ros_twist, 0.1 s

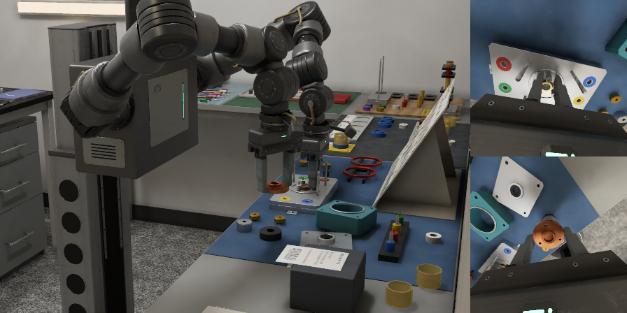R 493 -223 128, 0 0 -100, -51 -86 0, 59. L 504 59 45, 0 0 -100, 3 -100 0, 21. Base. Camera 908 -1486 566, -36 89 -28, 93 37 0

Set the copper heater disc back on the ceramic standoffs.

right_twist: {linear: {x: -0.003, y: 0.020, z: 0.060}, angular: {x: 0.00, y: 0.00, z: 0.00}}
right_gripper: {position: 0.053}
left_twist: {linear: {x: -0.003, y: 0.008, z: 0.066}, angular: {x: 0.00, y: 0.00, z: 0.00}}
left_gripper: {position: 0.021}
cmd_vel: {linear: {x: 0.000, y: 0.000}, angular: {z: 0.00}}
